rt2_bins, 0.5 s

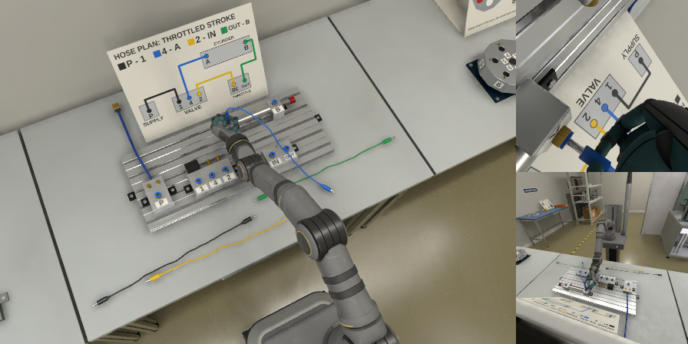R 773 5 951, 77 -58 -27, 60 80 -1, 2, tips 14 28 91, 16 47 93, 5 38 53. Camera 191 247 2048, 32 -21 -92, -44 -89 4

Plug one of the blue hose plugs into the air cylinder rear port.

0 128 127 130 128 128 128 255 128 128 128 128 128 128 128 128 128
